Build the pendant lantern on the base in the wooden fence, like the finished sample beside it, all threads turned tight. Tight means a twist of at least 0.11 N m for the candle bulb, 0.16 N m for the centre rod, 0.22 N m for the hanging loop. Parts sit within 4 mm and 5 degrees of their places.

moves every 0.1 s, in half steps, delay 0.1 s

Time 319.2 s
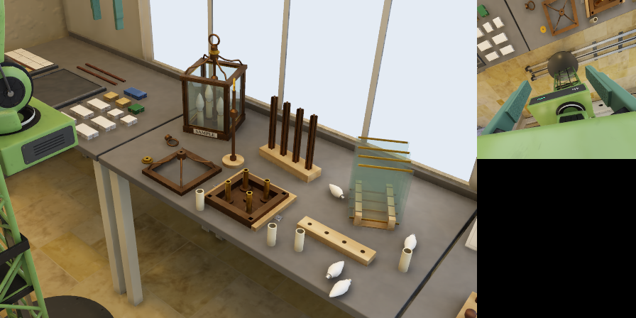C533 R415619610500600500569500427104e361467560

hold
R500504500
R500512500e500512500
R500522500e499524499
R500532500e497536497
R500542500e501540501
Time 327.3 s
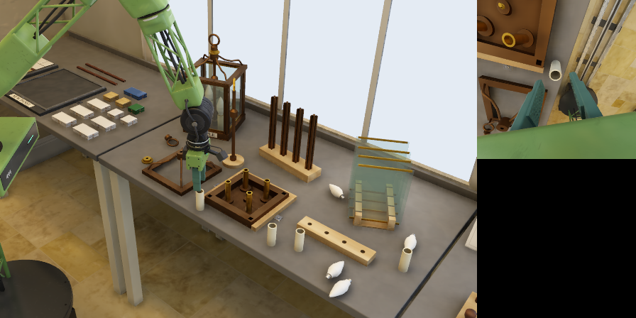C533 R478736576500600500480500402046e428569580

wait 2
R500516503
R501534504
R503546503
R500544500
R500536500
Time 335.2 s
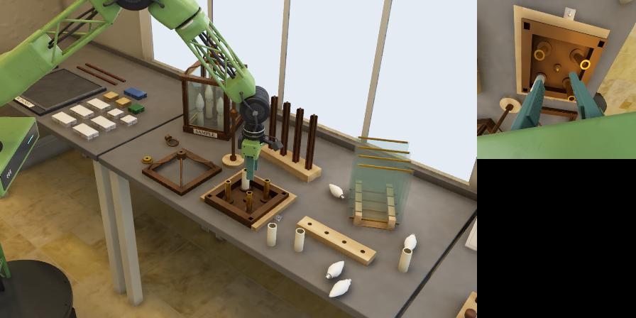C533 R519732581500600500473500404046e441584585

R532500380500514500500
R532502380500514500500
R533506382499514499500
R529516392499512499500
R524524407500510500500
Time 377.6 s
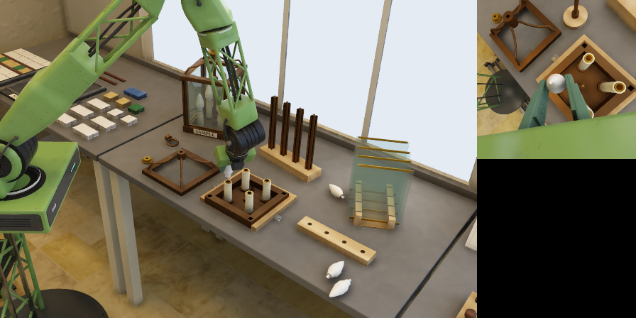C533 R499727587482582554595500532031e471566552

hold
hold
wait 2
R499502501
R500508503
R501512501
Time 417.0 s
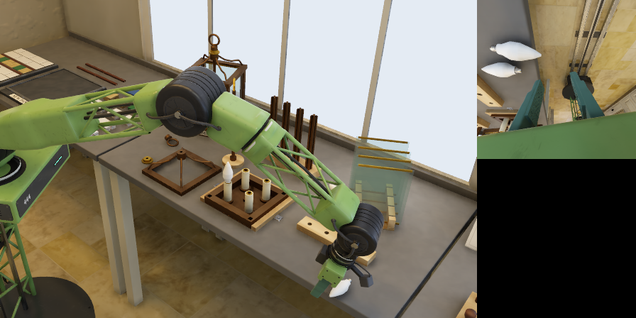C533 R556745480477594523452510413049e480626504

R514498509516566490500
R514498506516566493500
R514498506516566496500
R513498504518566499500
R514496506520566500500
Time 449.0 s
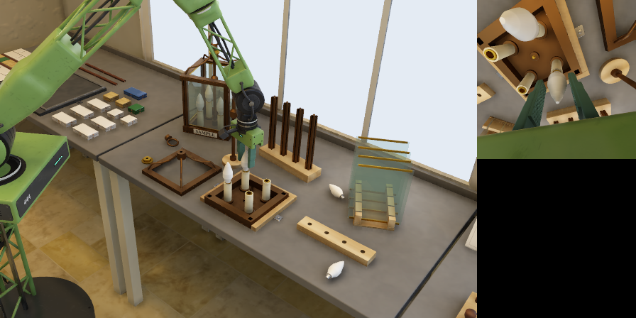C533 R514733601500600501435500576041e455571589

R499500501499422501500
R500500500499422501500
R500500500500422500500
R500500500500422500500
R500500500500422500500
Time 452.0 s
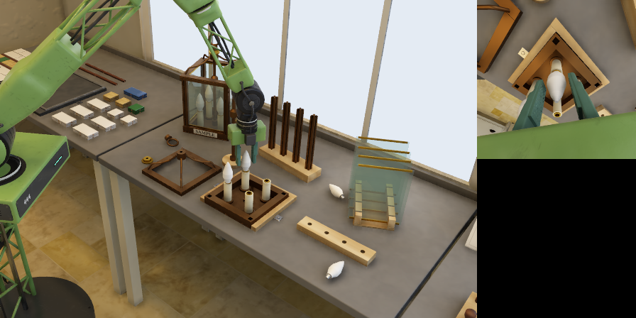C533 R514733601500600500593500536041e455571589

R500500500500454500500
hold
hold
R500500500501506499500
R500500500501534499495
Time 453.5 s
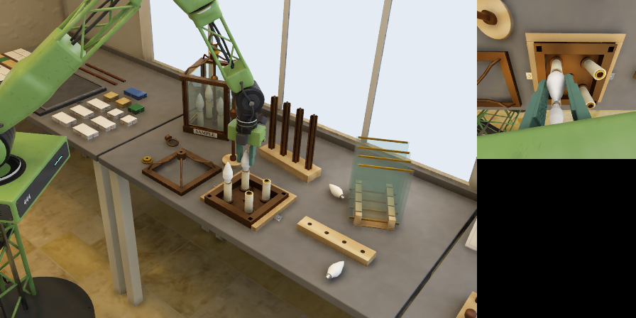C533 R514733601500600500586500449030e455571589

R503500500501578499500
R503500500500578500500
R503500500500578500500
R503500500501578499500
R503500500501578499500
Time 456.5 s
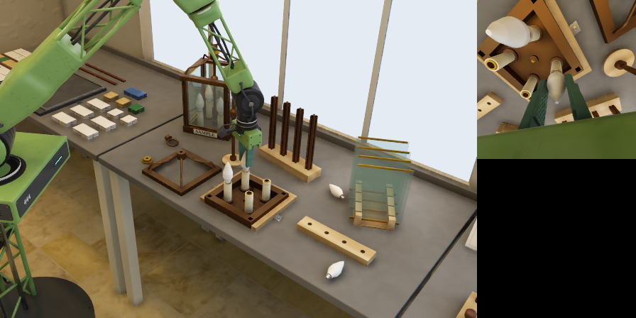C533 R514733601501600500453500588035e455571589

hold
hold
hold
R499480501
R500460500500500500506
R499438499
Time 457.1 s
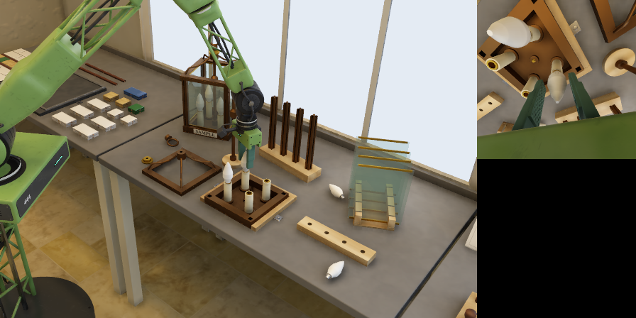C533 R514732601501600500454500589042e454570589

R497434491500496500500
R486438471497480503500
R474450447496462507500
R463468424496448513500
R458480410495438518500
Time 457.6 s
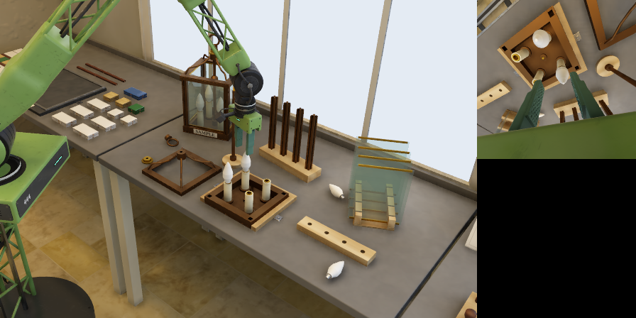C533 R511716595499600499441501581048e444560584

R469488405497432523500
R489492405497432523500
R510496407500432520500
R527496410502432520500
R541496413504432518500
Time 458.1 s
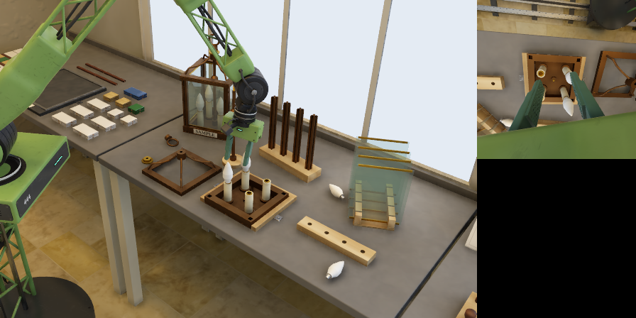C533 R506713570484598492406488533048e445559571

R554500415505434517500
R562500415505434517500
R567500416505434517500
R569500416505434517500
R568500415507434519500
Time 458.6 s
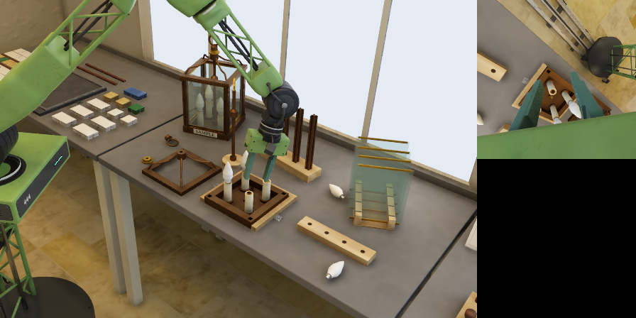C533 R520712547475596484408472472048e455568560

R568500415508434520500
R568500418508434520500
R568502421508436520500
R569506428508436523500
R570516438508436526500
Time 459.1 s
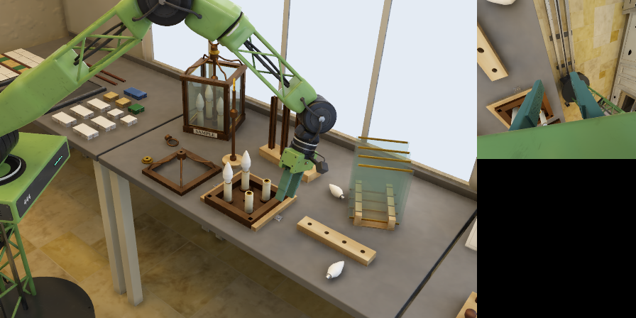C533 R538712524470592475447463424048e466582550

R570524446509436527500
R570532460511436528500
R570540472511436531500
R571552487512436533500
R572562497512436533500
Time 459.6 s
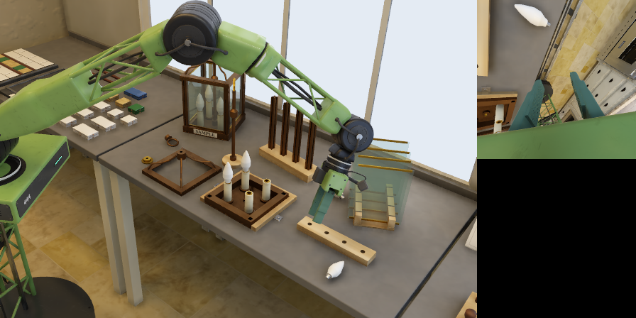C533 R557718511464587465509466406048e481605545

R572568506512436536500
R568574510512440536500
R556580507512448533500
R542574501509458527500
R523558495507472519500
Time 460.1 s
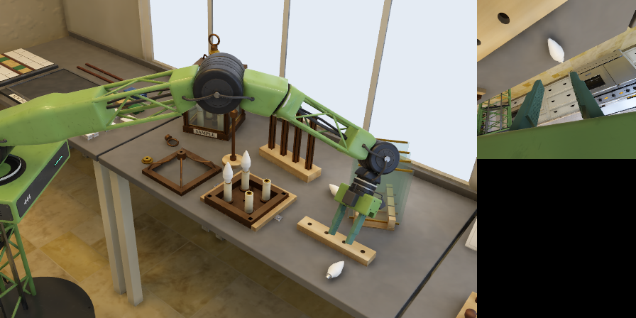C533 R575736511459579455565490424048e495639549

R504542490503486511500
R497520491
R500508497501498501500
hold
R500500500500500500500
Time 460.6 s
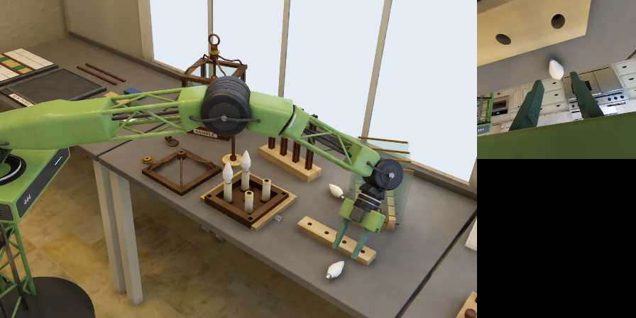C533 R578746510458577452575500434048e499652550

hold
R500500500
hold
hold
hold
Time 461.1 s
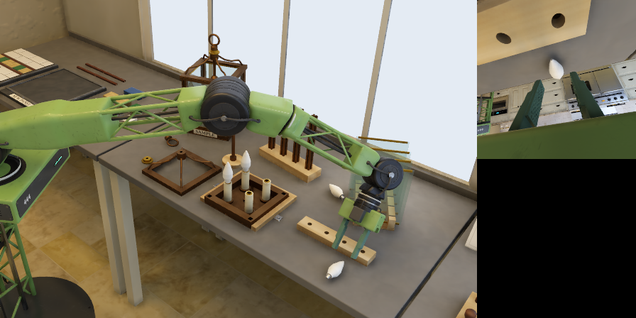C533 R578746510458577452575500434048e499652549

R490514490
R481530480
R476540473
R478542474
R482534478
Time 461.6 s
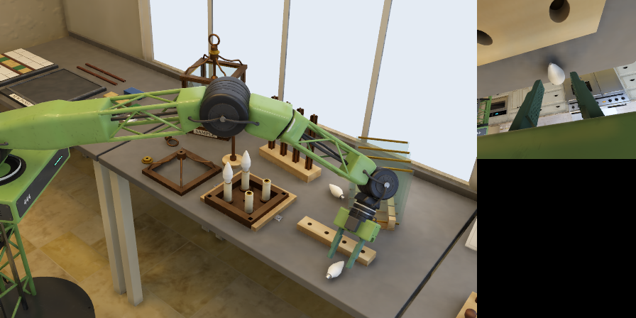C533 R574752505458577452575500434048e498651547

R488524484
R493510493
hold
hold
R500500500500500500479
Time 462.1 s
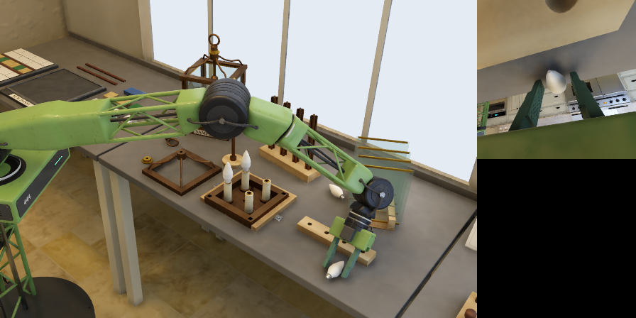C533 R571757503458577452575500434048e498651545

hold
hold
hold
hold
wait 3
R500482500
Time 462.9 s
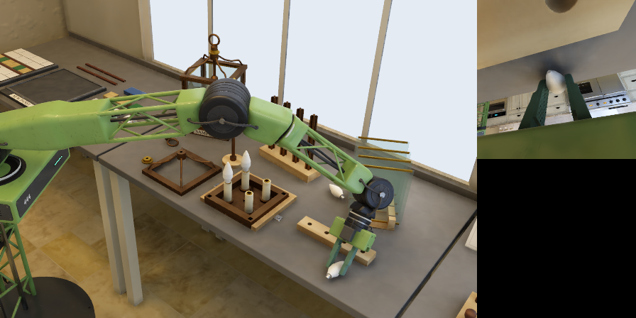C533 R571757503458577452575500434031e498651545

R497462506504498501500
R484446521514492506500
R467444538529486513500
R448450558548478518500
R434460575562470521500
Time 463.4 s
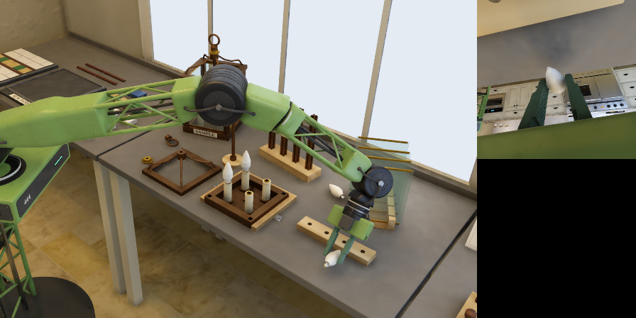C533 R568747507457580458578510439032e495640545

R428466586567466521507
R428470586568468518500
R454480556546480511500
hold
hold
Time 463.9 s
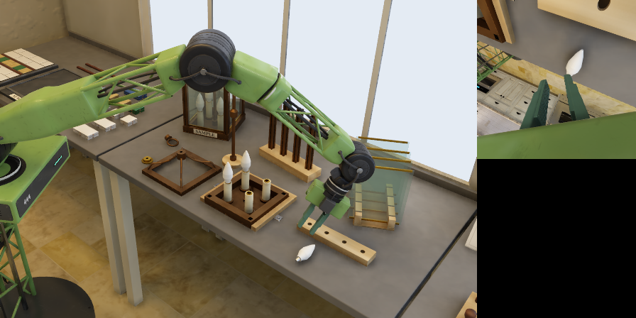C533 R551738526451587490586546477028e487619545

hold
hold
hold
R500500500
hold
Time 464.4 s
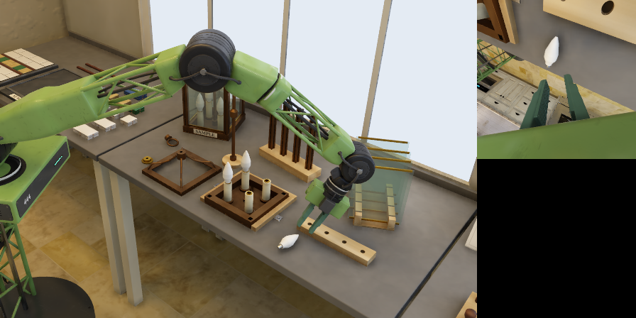C533 R551738527451586491586547478028e487619544

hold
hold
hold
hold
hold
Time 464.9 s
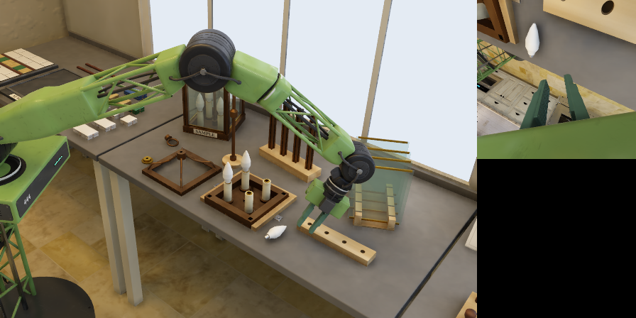C533 R551738527451587491586547478028e487619544

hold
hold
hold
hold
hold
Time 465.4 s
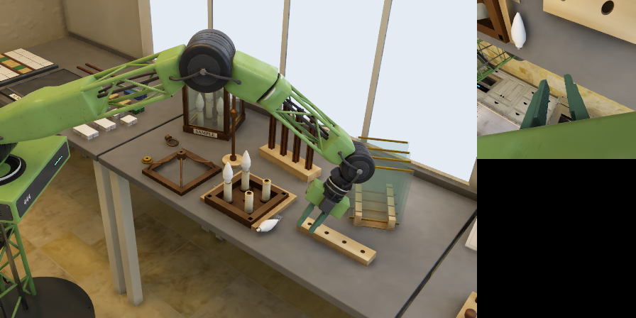C533 R551738527451587491586547478028e487619544

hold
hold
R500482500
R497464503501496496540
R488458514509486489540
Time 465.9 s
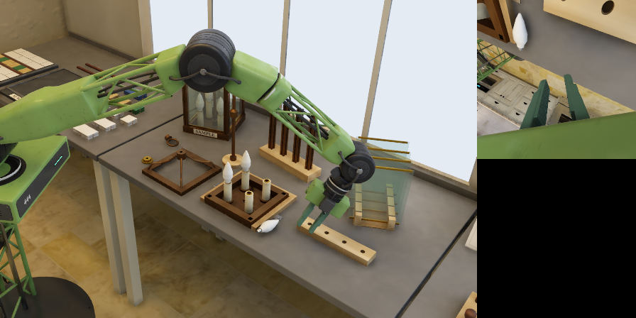C533 R551737526450586491585547478028e487618544

R477466525516476485540
R468480536520464478540
R461496543523456475540
R457506550523452472529
R457512550520450469500
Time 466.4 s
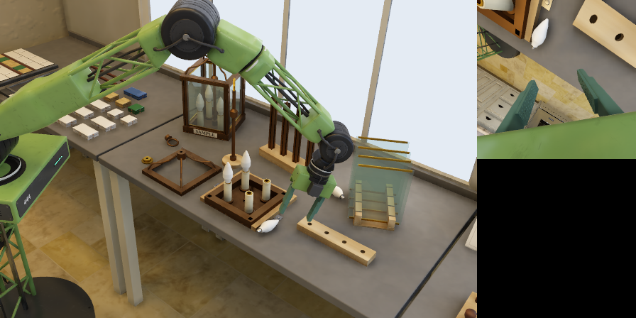C533 R545730534467594494594533507081e477597548

R452510551516448468500
R452512551512448469500
R458524546509454475500
R468532536506464480500
R481540521504478490500
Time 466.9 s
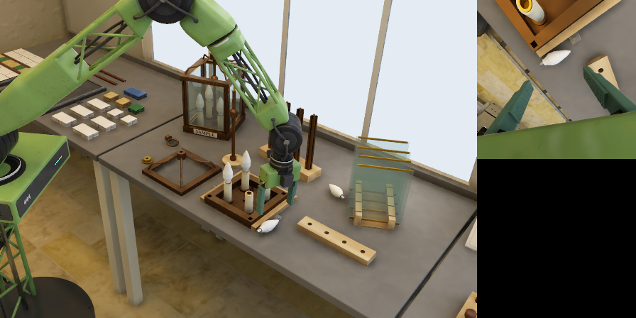C533 R533734548496600499585504553096e465580554

R491536508501490499500
R497524503
hold
hold
hold
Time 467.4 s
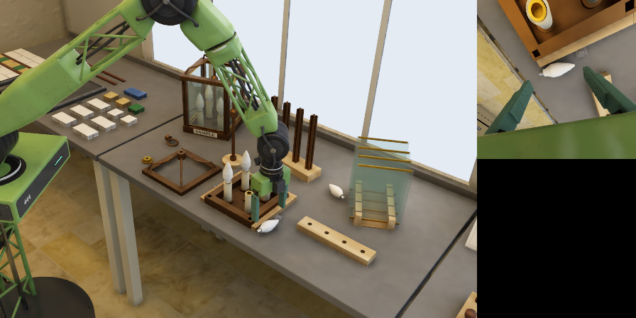C533 R530742551500600500579500562096e466582555

hold
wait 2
R501520499
R503542497
R503556497
R499554499
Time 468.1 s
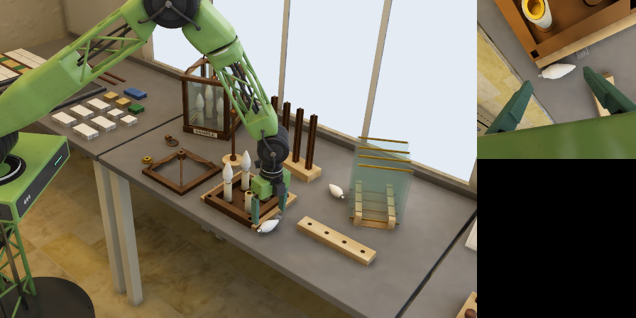C533 R530746550500600500579500562096e468585555

R500542500
R500530500
R500514500
hold
hold
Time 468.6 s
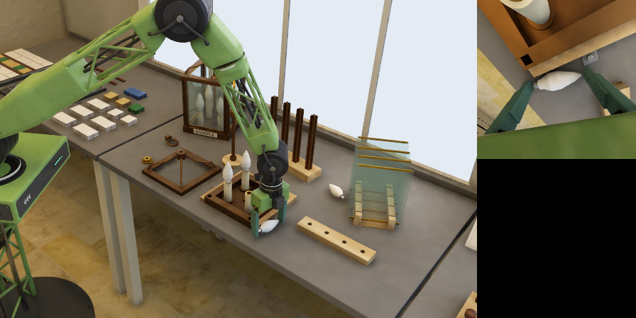C533 R530756550500600500579500562096e473592554

R500500500500500500486
hold
hold
hold
hold
hold
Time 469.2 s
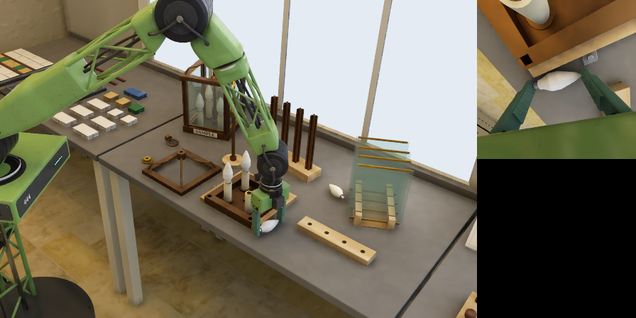C533 R530756550500600500579500562085e473592554

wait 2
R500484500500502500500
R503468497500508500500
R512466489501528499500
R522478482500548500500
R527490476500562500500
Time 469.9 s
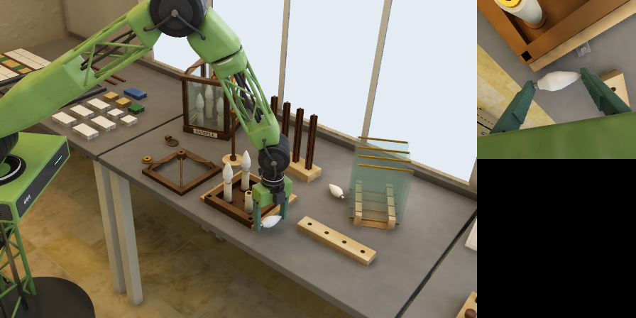C533 R532750549500600500587499549085e471588554

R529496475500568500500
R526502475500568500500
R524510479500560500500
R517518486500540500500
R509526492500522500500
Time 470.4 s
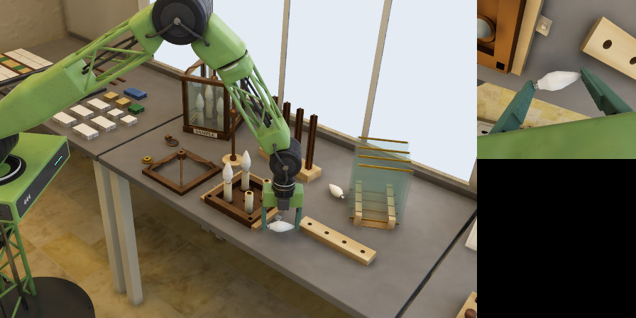C533 R539750543500600500600500494086e473592550

R503522497
R501514499
R500508500
R500508500
hold
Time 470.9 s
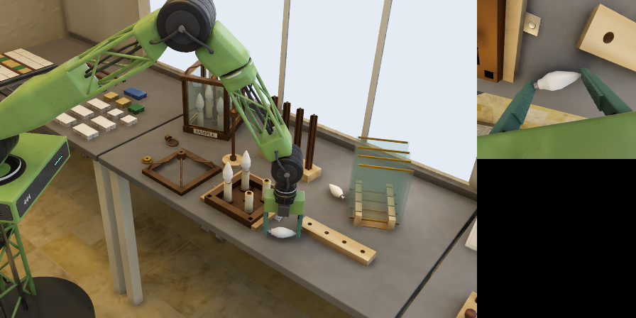C533 R540755542500600500599500488085e475595549

R500500500500500500514
hold
R500500500
hold
hold
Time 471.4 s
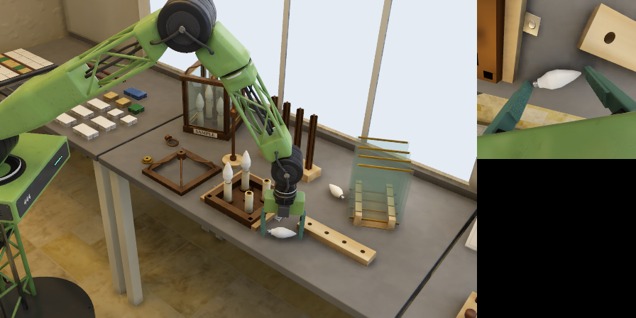C533 R540755542500600500599500488099e476596549

hold
R500480500
R500460500500502500460
R500448500501506501460
R504454499500516506460
R509468497498534516461
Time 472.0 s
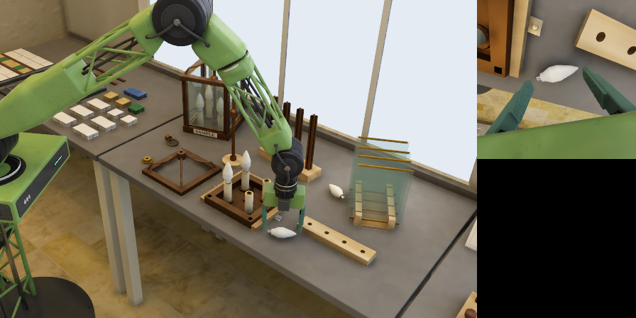C533 R540748542500600500599500486087e473591549

R513484499500552525500
R516500499497562531500
R516502499492564535500
R514504500488564537500
R514506497484562538500
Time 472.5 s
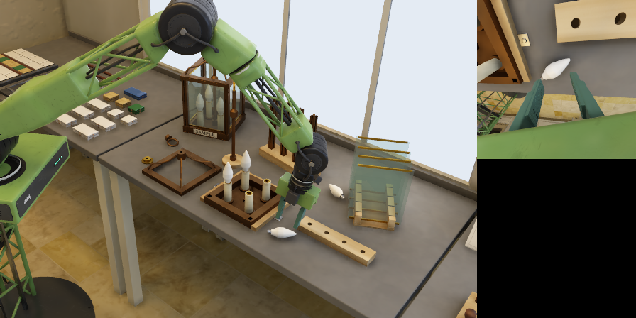C533 R543744541477597503580520443048e477599548

R514504497481562538500
R516502499477560536500
R516502499472558538500
R514504497468556539500
R510508499467552540500
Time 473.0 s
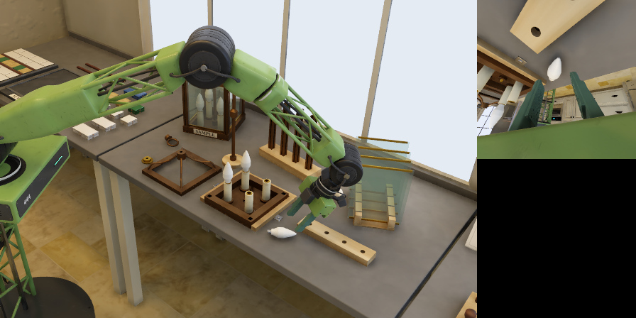C533 R547744541448585506527523407048e488621547

R503510500467544538500
R496514501475532529500
R489514500484518521500
R489508500493508513500
R496504501499502504500
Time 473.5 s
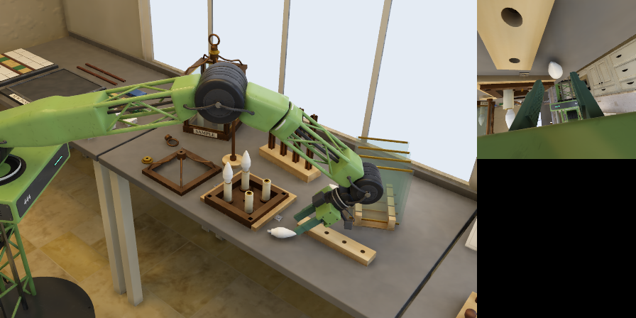C533 R547747541428568509489501401048e496642546

hold
hold
hold
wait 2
R487514504
R473526509500498500500
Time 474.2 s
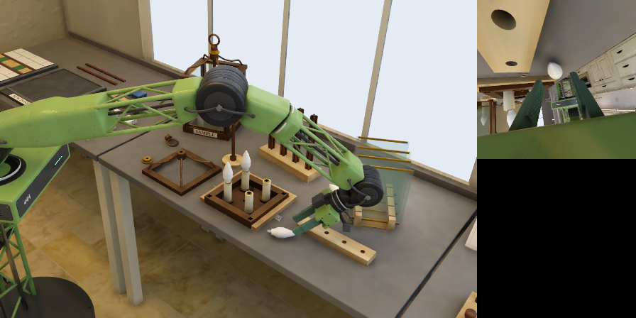C533 R547747541426567509488500401048e496643546

R463534511
R462534506
R469528502
R480518502
R490508501
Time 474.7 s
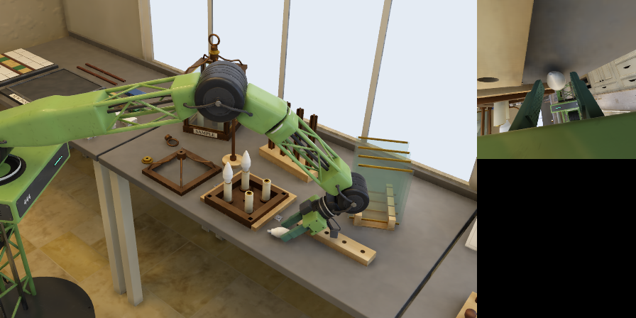C533 R538755543426567508489500401048e495640547

hold
R500500500
R500500500500500500480
hold
R500500500
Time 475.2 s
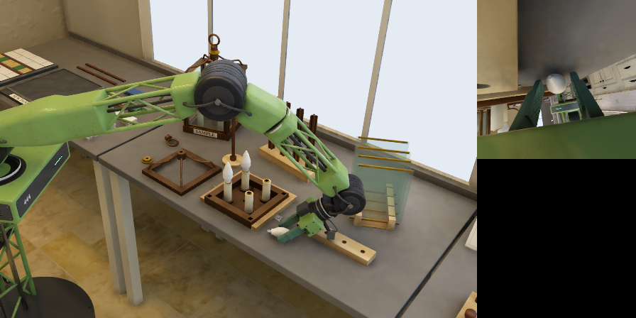C533 R537756543426567508489500401047e495640547

hold
hold
hold
R500482500501500499497
R500464503506498497500
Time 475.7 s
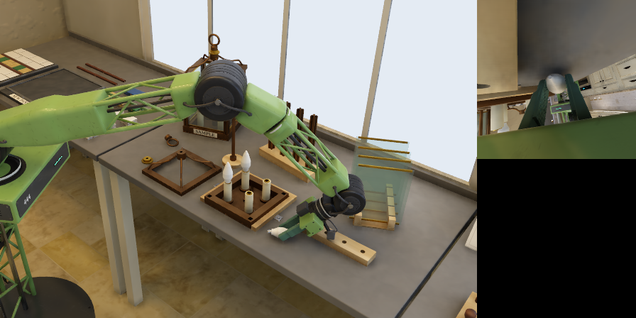C533 R537756543426567509489500401031e495640547

R493450510520490492500
R487450518538480488500
R481450524551474481500
R481460527557470478500
R480466528557468476500
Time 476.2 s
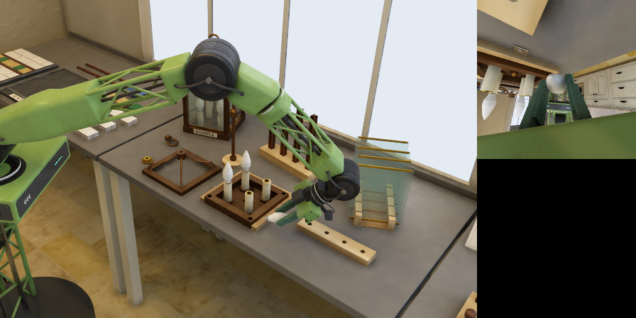C533 R534744547432571519506531405031e490625546

R480472528557468473500
R478472529556468471500
R480474528551468470500
R481474529549468467500
R481474527547468466500
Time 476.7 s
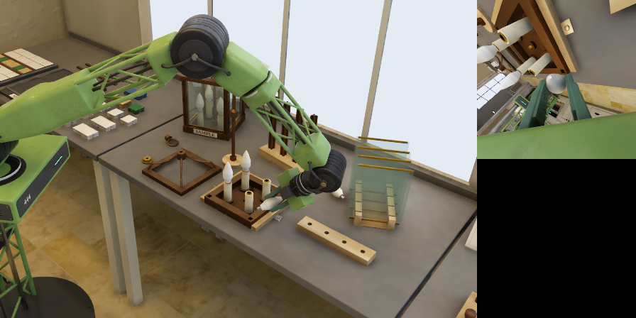C533 R528736555443574537544565438031e483610543

R481476527546468464500
R481476527543470461500
R481474527539470460500
R481474527536470457500
R481476527533468457500
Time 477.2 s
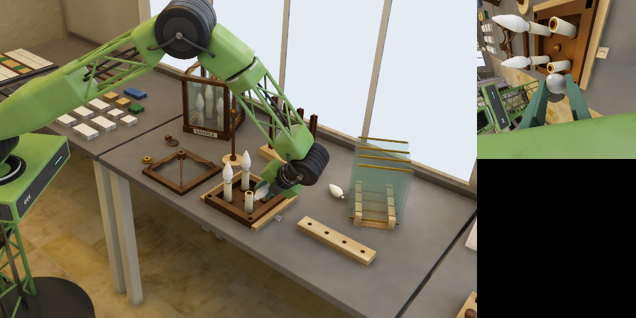C533 R523730562457574551579558481031e475597542

R480474525531468457500
R481478527529470455500
R481482524526470455500
R481490524522470454500
R483498522519472457500
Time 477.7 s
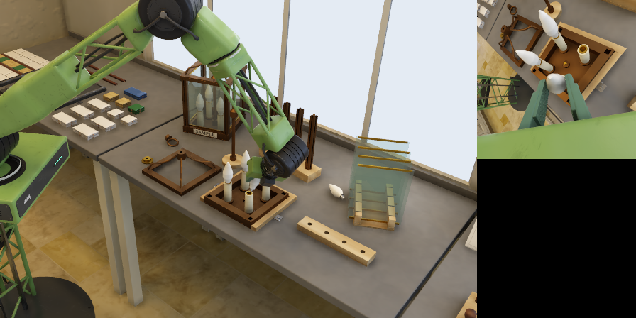C533 R518724569472574561596521518031e468586542

R486510517513480471500
R491520508507488485500
R496516504503494494500
R499506501
hold
